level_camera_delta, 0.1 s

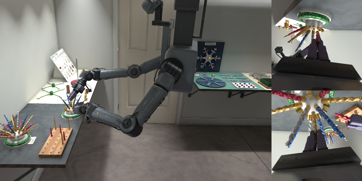R -456 690 1459, -55 69 -47, 65 1 -76, 10. L -393 720 1363, -60 36 71, -78 -5 -63, 8. Base. Camera 1594, 1 39 92, 100 -3 0

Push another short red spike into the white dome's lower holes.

R502503498499500499490 L507509507506509508492 B500500500
